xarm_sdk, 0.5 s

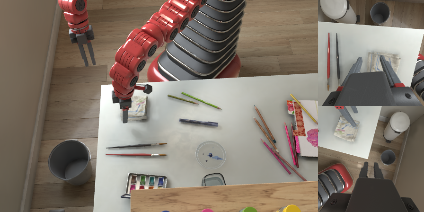R 666 5 132, 20 28 -94, 82 -57 0, 16. L 707 215 42, 13 -8 -99, -58 -82 -1, 51. Camera 1017 752 1110, -34 -37 -86, -68 73 -5
right.set_servo_cartesian([666.0, 5.1, 132.0, 179.9, -19.9, 55.0])
right.set_gripper_position(171)
left.set_servo_cartesian([707.3, 215.5, 42.0, -179.4, -8.5, -35.4])
left.set_gripper_position(547)

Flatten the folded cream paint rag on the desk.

right.set_servo_cartesian([665.8, 5.2, 132.2, 179.9, -19.9, 55.0])
left.set_servo_cartesian([696.6, 226.8, 41.4, -177.7, -10.9, 4.2])
left.set_gripper_position(611)
